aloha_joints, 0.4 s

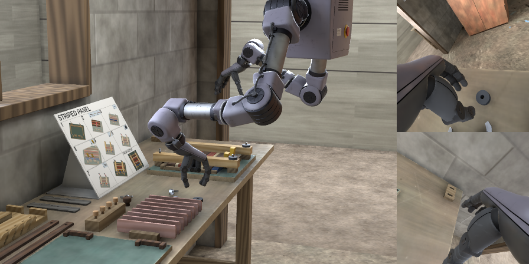R joints 6 20 122 17 -90 10, 480 -339 237, 0 0 -100, 100 0 0, 96, tips 15 -12 123, 26 105 124, 5 106 125, -16 106 122, -40 102 103. L joints -14 42 103 74 -102 -114, 249 405 56, 0 0 -100, 57 82 0, 41, tips 15 -19 124, 23 -75 125, 5 -75 125, -11 -40 66, -27 -38 59. Torso joints 582. Base. Camera -613 2029 597, 46 -87 -20, -88 -47 1
[-0.236, 0.741, 1.791, 1.299, -1.783, -1.992, 0.43, 0.015, -0.019, 0.124, 0.023, -0.075, 0.125, 0.005, -0.075, 0.125, -0.011, -0.040, 0.066, -0.027, -0.038, 0.059, 0.105, 0.348, 2.132, 0.297, -1.564, 0.182, 1.00, 0.015, -0.012, 0.123, 0.026, 0.105, 0.124, 0.005, 0.106, 0.125, -0.016, 0.106, 0.122, -0.040, 0.102, 0.103, 0.582, 0.000, 0.000, 0.000]

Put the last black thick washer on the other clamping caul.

[-0.258, 0.705, 1.699, 1.242, -1.744, -2.093, 0.43, 0.015, -0.019, 0.124, 0.023, -0.075, 0.125, 0.005, -0.075, 0.125, -0.012, -0.040, 0.065, -0.027, -0.038, 0.059, 0.105, 0.348, 2.132, 0.297, -1.564, 0.183, 1.00, 0.015, -0.012, 0.123, 0.026, 0.105, 0.124, 0.005, 0.106, 0.125, -0.016, 0.106, 0.122, -0.040, 0.102, 0.103, 0.582, 0.000, 0.000, 0.000]
